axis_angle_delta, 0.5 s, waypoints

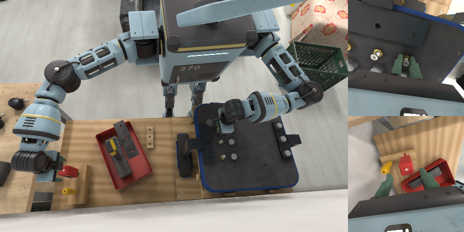R 446 -661 980, 0 0 -100, -100 10 0, 72. L 360 63 981, 0 0 -100, -100 10 0, 19. Base. Camera 623 -268 1836, -38 13 -91, 16 98 7

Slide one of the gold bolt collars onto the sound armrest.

left position: 0.0 0.0 2.8; rotation: -0.59 -0.81 0.04 0.1; gripper: 0.0
base: 0.0 0.0 0.0
